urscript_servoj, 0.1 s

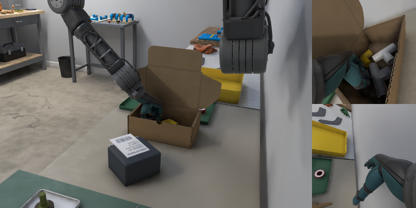R joints 3 8 -36 116 -7 -88 33, 422 -42 1106, -13 1 -99, 99 7 -13, 96, tips 15 -12 123, 21 106 124, 4 106 125, -13 107 122. L joints -27 32 -55 93 -56 -44 95, 136 140 824, 0 0 -100, -100 7 0, 20, tips 15 -21 124, 15 -67 126, 7 -45 63, -10 -43 56. Torso joints 649. Base. Camera -412 -654 1330, 53 75 -40, 82 -57 4
servoj([0.0582, 0.1353, -0.6241, 2.0165, -0.1168, -1.5417, 0.5723]) # right
rq_move(0) # right
set_thumb([0.015, -0.012, 0.123]) # right
set_index([0.021, 0.106, 0.124]) # right
set_middle([0.004, 0.106, 0.125]) # right
set_ring([-0.013, 0.107, 0.122]) # right
servoj([-0.4646, 0.5605, -0.9589, 1.6196, -0.9708, -0.7693, 1.6495]) # left
rq_move(203) # left
set_thumb([0.015, -0.021, 0.124]) # left
set_index([0.015, -0.067, 0.126]) # left
set_middle([0.007, -0.045, 0.063]) # left
set_ring([-0.010, -0.043, 0.056]) # left
set_torso([0.649])
set_base([0.000, 0.000, 0.0000])

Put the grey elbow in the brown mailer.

rq_move(192) # left
set_thumb([0.015, -0.020, 0.124]) # left
set_index([0.015, -0.072, 0.125]) # left
set_middle([0.006, -0.044, 0.069]) # left
set_ring([-0.010, -0.042, 0.061]) # left
